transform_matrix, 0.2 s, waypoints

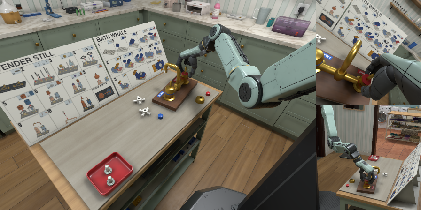R 110 -648 88, 0 0 -100, 56 -83 0, 37, tips 20 28 149, 30 84 149, 8 84 149, -13 48 80. Base. Camera 466 115 561, -20 -73 -65, -97 23 4
matrix: 0.827 0.562 -0.001 0.110 0.562 -0.827 0.002 -0.648 0.001 -0.002 -1.000 0.088; gripper: 0.037; thumb: 0.020 0.028 0.149; index: 0.030 0.084 0.149; middle: 0.008 0.084 0.149; ring: -0.013 0.048 0.080
base: 0.000 0.000 0.000

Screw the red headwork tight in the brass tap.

matrix: 0.827 0.563 0.000 0.115 0.563 -0.827 0.001 -0.646 0.000 -0.001 -1.000 0.089; gripper: 0.036; index: 0.031 0.082 0.149; middle: 0.008 0.085 0.150
base: 0.000 0.000 0.001
